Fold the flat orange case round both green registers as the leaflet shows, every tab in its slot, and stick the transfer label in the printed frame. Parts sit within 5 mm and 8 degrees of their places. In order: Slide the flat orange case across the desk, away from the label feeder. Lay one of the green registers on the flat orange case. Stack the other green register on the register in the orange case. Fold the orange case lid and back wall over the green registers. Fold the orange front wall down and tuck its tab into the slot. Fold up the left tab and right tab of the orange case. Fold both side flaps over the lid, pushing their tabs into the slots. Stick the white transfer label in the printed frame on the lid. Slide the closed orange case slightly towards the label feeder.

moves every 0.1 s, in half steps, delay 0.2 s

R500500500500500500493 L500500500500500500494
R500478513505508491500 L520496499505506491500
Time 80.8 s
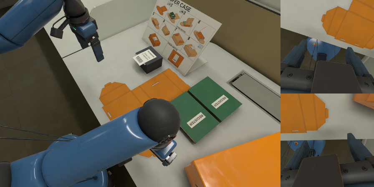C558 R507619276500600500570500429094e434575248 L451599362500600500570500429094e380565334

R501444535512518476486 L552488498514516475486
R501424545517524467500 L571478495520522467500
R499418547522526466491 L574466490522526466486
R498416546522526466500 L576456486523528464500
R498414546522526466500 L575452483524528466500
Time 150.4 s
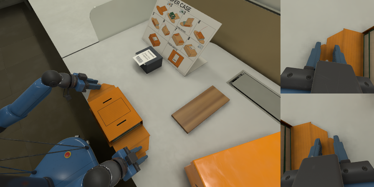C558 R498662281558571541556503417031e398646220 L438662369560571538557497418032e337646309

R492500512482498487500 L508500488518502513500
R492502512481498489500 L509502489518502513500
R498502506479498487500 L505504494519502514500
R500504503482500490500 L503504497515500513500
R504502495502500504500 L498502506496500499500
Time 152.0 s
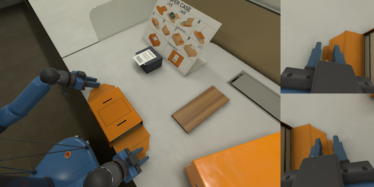C558 R500660279555570545556509418029e399646221 L437660371562570535556491418030e338646308

R496510505 L506510490
R492504512498500499500 L509504487502500501500
R491506513484500488500 L509506487515500513500
R494506510470500480500 L508506491529500522500
R492504512469498481500 L509502489530502520500
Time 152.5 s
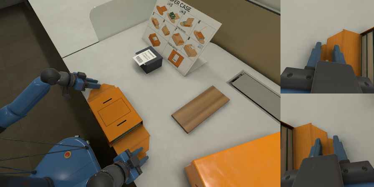C558 R499662280553570548555514418031e398646220 L438662369564570532556486418031e337646308

R491502513473498485500 L509502487524502518500
R490504515481498489500 L510504485518502513500
R488504516490498494500 L510504485511502509500
R487506518 L513506482
R485510521505496507500 L515508479493504499500
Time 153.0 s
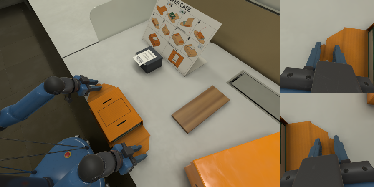C558 R498661281566569530554485417032e398646219 L439662368552569550557515419032e338646311

R486516522512496513500 L517512477484504491500
R491518516517498517500 L514520483476502488500
R494516513523498520500 L511514491473502485500
R498516509524500521500 L507514495472502486500
R503508500517500517500 L502494504481500489500
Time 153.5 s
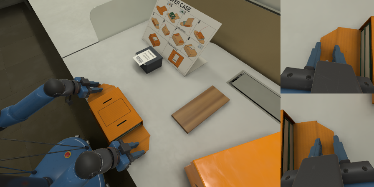C558 R495660285563569536556493417030e398646218 L441662363556570544556507418030e338646311

R512484492511500509500 L497480510491500495500
R514474483 L489474519497500497500
R515478476502500501508 L482480524498500499507
R514494478505500504500 L483496523494500498500
R512508484509500505500 L488508516491500495500
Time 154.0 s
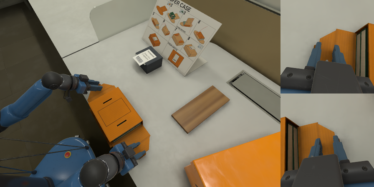C558 R497658283556570544556507417029e400646221 L440659366561570536556493417030e339646310

R508510491507500504500 L495508509494500495500
hold
R498500499 L499500502
hold
hold
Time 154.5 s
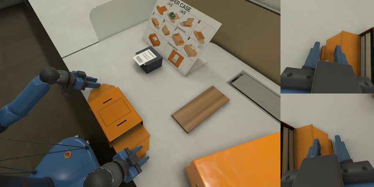C558 R499659280554570547556513418037e399646221 L438659369564570532556487418037e338646309

hold
R501510498505500504493 L500510500494500498493
R503518497506500505500 L499518502493500496500
R499516504495500496500 L502516494506500502500
R491510513481500486500 L507510485521500513500
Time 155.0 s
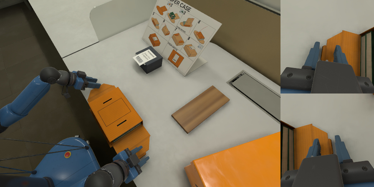C558 R499661279552570549555516418031e399646221 L438661370565570530555484418031e338646308

R488506514473500482500 L507506485527500518500
R492502509472500481500 L506502490527500521500
R495502509475500483500 L506502490524500518500
R494504510481498489500 L509504489518500513500
R492504512 L509506489
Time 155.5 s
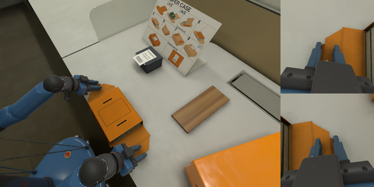C558 R498662282564570533556489418030e398646219 L440662367554570547556512418030e338646311

R492506512499500502500 L510506488499500502500
R492508512508500507500 L510508488490500497500
R491508513515500513500 L510508488482500490500
R492508512521500518497 L508508488476502485500
R496508507524500518500 L505508494476502485500
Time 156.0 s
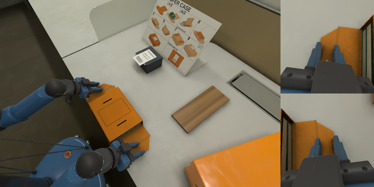C558 R495662285562570535556491418031e398646218 L442662364555570546557509418030e338646311

R499508504518500513500 L503508497482500490500
R500508500508500509500 L500508500490500497500
R505498494 L496498507
R509486489 L492486512496500502500
R516478482 L489478519
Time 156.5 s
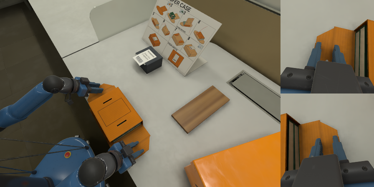C558 R495661285556570544556507417027e398646219 L442662363561570537556494417030e337646310

R517480477502500501509 L485480524498500499507
R514494478506500502500 L485494521495500496500
R510508482509500505500 L487506518491500495500
R506508490 L494508510494500495500
hold
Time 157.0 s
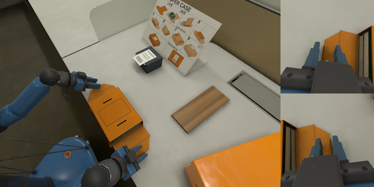C558 R499659280554570547556512418036e399646221 L438659369563571533556489418037e339646309

hold
R500500500
hold
hold
R495510509 L504510493
R488520516 L510520485
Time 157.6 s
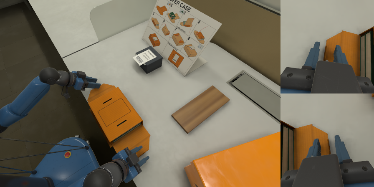C558 R499659280554570547556512418037e399646221 L438659369563570533556488418037e338646309

R487518518 L513516482
R487508518 L511506481
R492502512 L508502488
R496498507 L504498495
R498490506505498504500 L503490497494500498500
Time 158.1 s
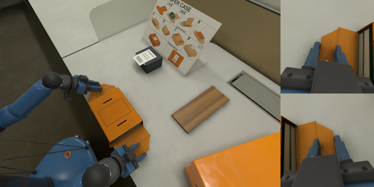C558 R497662283555570546555511418038e398646220 L441662365563570533556489418038e337646309

R496480505510498506500 L504480495490500494500
R495472509519498514500 L505474494482502487500
R492472512528498519500 L508470491473502482500
R487474518531498522500 L512474484469502478500
R483482525533498523500 L518480476467502477500
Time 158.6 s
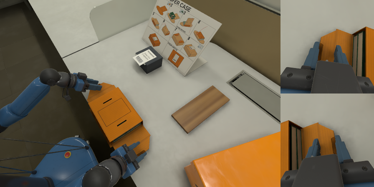C558 R496657284549568555554525420039e400646221 L441657365568569525555475420039e339646309

R480492530534498524500 L520492470466502476500
R480504530532498525500 L519504472466502478500
R485516524520496520500 L517516477475502489500
L513524485486504498500
hold
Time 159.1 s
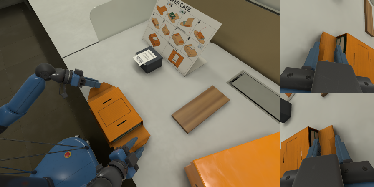C558 R494650287540558571549552430037e400646222 L443651361580558512548448429037e339645308

hold
hold
R499518507 L507518495
R503508500496498507500 L500508503495502506500
R512510492493498502500 L497510513499502507500
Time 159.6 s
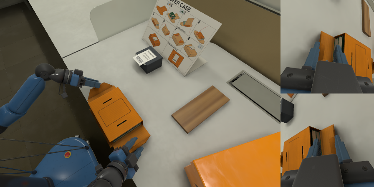C558 R494651287540558571549552430037e400646222 L443651361581558511547448429037e339646308

R517514483491498498500 L490514521505502507500
R517520477493498496500 L486520525508502507500
R514522478494500495500 L486522522506500505500
R514524481494500495500 L487524518506500505500
R510524485493500496500 L490524515507500504500
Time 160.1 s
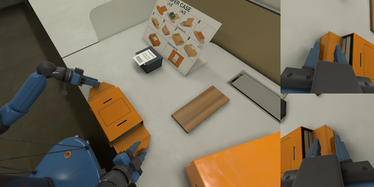C558 R497655282540563567550546427037e402646223 L440655366577563513550454427037e340646308

R505516491 L495514509506500502500
R501506498498500499500 L497506503
R500500500
L498500499
R499500502 L500500497
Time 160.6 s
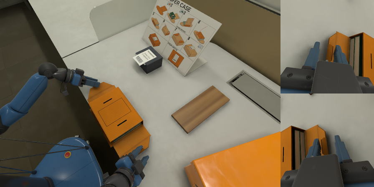C558 R499658280541564565551542425037e401646223 L439659369575564515551458425037e339646307

R494502510503500503500 L508502488496500499500
R487504521507500504500 L515504479493500496500
R485504524506500502500 L517504477494500495500
R486500519503500503500 L514500481495500496500
R488492516505500504500 L512492484497500497500
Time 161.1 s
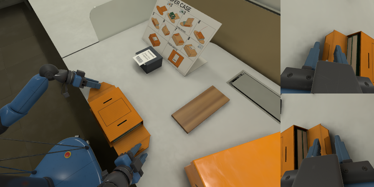C558 R497659283540563567550546427037e401646223 L441659365576563513550455426037e339646307

R491486513505500504500 L509486487497500497500
R491486513505500504500 L509486487493500496500
R491486513507500504500 L509486487491500495500
R491488513509500505500 L509488487492500493500
R492490512508500507500 L508490488494500495500
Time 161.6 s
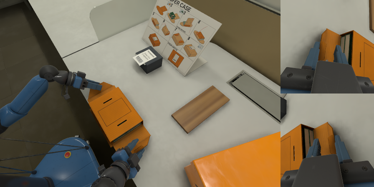C558 R494656288538561569549551429037e400646222 L444656361579561510549449429037e339646308

R495494506 L505494494
R497498503
L503500497
L503500497498502499500
hold
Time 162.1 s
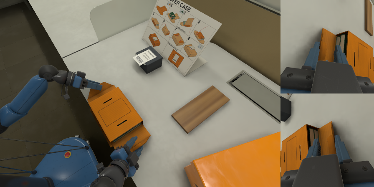C558 R493654289537560571547554430037e400646222 L444654360580560509548446431037e339646308

hold
R495512509506498502500 L505512491494500498500
R490522515507498504500 L510522485493500496500
R490508515502500501500 L510508485498500499500
R490488512494500498500 L508488488505500504500
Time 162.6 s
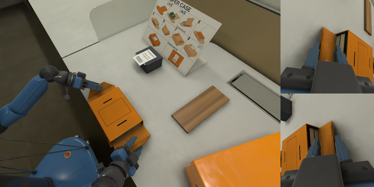C558 R493656290537558573547556432038e399646222 L445656359581559508547444432038e338646307

R491478513487498491500 L509478489513502509500
R490476515478498486500 L510476485522502514500
R485472521475498483500 L515470479525502517500
R481468528472498481500 L521468473527502518500
R477470536472500481500 L524470466528500519500
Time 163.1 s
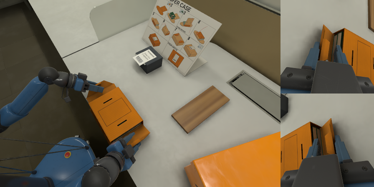C558 R490651293543565563552539424037e401646222 L448651355574565517552461424037e340646311

R475472539473500479500 L527472463528500519500
R472478542476498482500 L530478459527500518500
R471484543477498483495 L531484458523502517495
R472492539479496485500 L528492458521504515500
R476500534481492486490 L523498464521508513490
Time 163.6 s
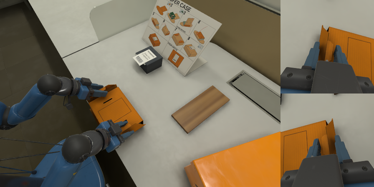C558 R483645304555570545556508418037e407646226 L455645345562571535556492418037e352646315

R481506526482490487500 L515506473519510511500
R484510518485490490500 L513508479515510510500
L509508487
R500506503498498499500
hold
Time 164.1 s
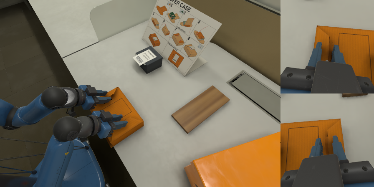C558 R478645310560570538561490422027e409646229 L459645339557570543551511415028e357646314

hold
hold
L500504500500502500500
hold
hold
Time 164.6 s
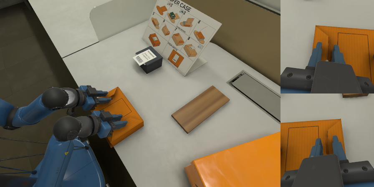C558 R478645310561570538562489422027e409646228 L459645339557570543551511414027e357646314

R501508498499500502500 L503508497499500502500
R503510497497500500500 L504512495500500503500
R505512494 L503510500
R508510491 L498508506500500500500
R508510488 L494508510
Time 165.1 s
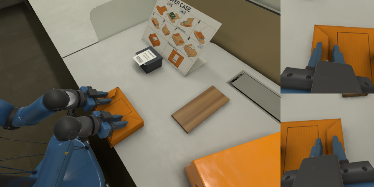C558 R479646309561570537561488422027e408646228 L459647338557570543550512414027e357646314

R506510490 L492510512
R505508494 L495508509
R504508495
R500504503502500504500 L503504497496500499500
R495500509505500507500 L508500491491500498500
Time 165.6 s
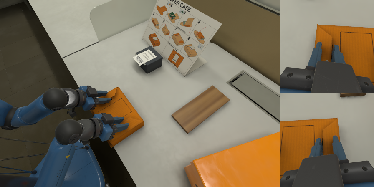C558 R480647307561570538562488422028e408646227 L458647340557570544550513414028e355646314

R491500513506500505500 L510500488491500498500
R490504515506500505500 L510504488494500498500
R492512512505500507500 L508512488493500496500
R495518509505500507500 L505518491491500495500
R499514504505500504500 L503514497
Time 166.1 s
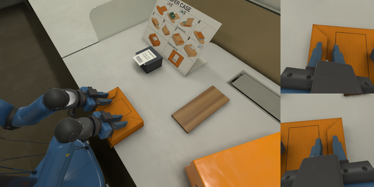C558 R478647311558570541562494422027e408646228 L460647337559570540550506414027e356646314

R499508502
hold
hold
R509486489 L497482519502504501500
R515466479500498506507 L497458537507510501500
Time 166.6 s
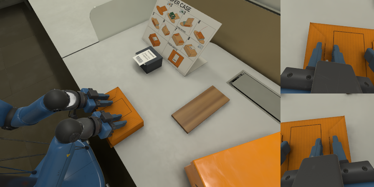C558 R477648311558570542562496422027e408646227 L460648336560570539550504414027e355646314

R523460470505494510500 L513452564524528500500
R528470461507488514515 L529466583543544500500
R531484455508484518500 L535478591551550499500
R530494452507482519514 L536484589555550497503
R530500450507480519500 L536492587558548497500
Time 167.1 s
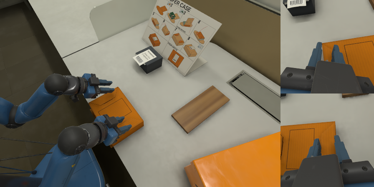C558 R483640304549573548567504426041e410646229 L464639352570561537527525407027e357646316

R529502448508480518500 L535496583558546497500
R526504448510482516500 L533498578558544497500
R522504450510484516500 L533502576559542496500
R513502469508490509500 L532506570561538494500
L530508566561534494500
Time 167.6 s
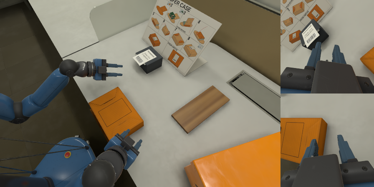C558 R491641288523574563578525442049e418645229 L475638376588539528487575435030e360645322

L530508560559528493500
R499500502497500500500 L530510557559522493500
L523508544548516494500
R501500498500500500500 L511504520
L502500504506500500500
